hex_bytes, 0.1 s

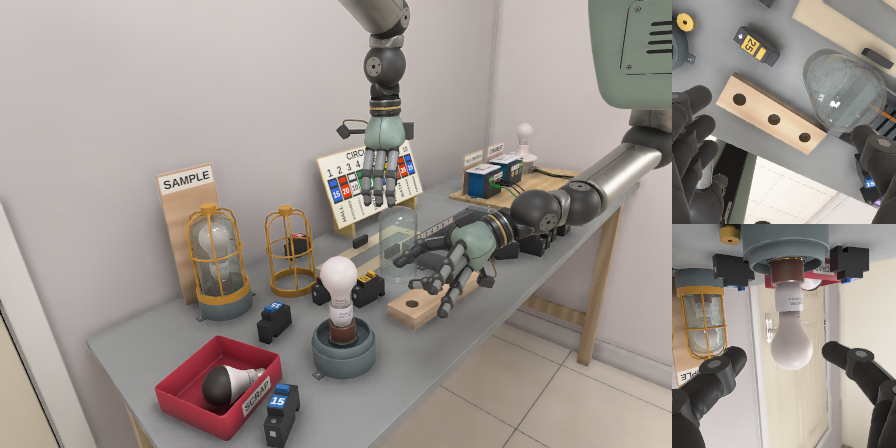R 104 345 616, -93 34 -16, 18 1 -98, 57, tips 0 -38 145, 23 100 131, 0 36 146, -23 99 132. L 86 254 800, 0 100 0, 34 0 94, 103, tips 0 61 145, 23 -60 147, 0 -60 147, -23 -59 147. Base. Camera 494, -2 38 93, 100 6 0

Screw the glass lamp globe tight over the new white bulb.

8008008008008008008C48008008008008008008008008008008008007D08DA83B8197EE7202E6800800800800800800800800800800800800800800800
